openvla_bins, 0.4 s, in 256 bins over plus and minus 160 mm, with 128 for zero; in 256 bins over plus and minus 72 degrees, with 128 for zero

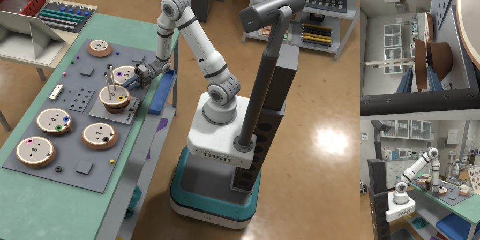R -249 -148 1599, -73 55 -40, 0 59 81, 30. Base. Camera 1293, 3 -61 -79

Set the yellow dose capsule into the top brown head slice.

142 108 118 131 128 126 69 128 128 128
